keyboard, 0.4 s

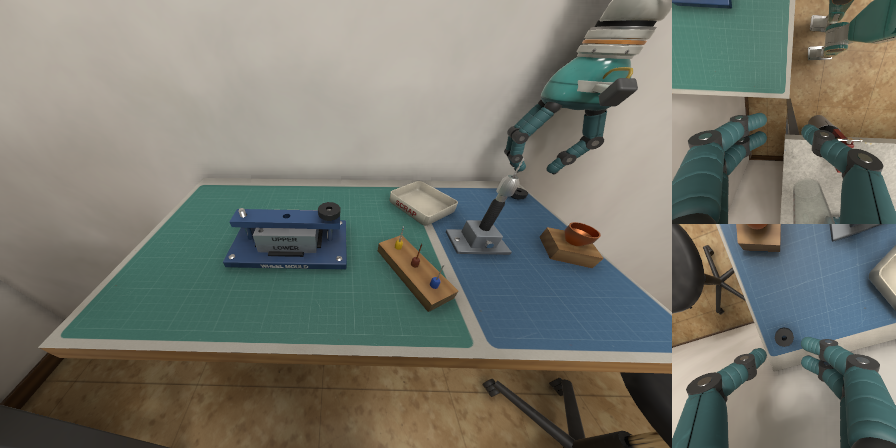R 349 169 365, -2 100 -1, -97 -2 26, 38, tips 0 -28 146, 12 27 146, -12 27 146. L -308 109 103, 0 100 0, -3 0 -100, 38, tips 0 28 145, 12 -27 147, -12 -27 147. Base. Head 0 40. Camera 240, 0 65 76, 100 0 0

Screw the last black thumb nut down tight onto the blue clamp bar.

R> d3 f7 w1
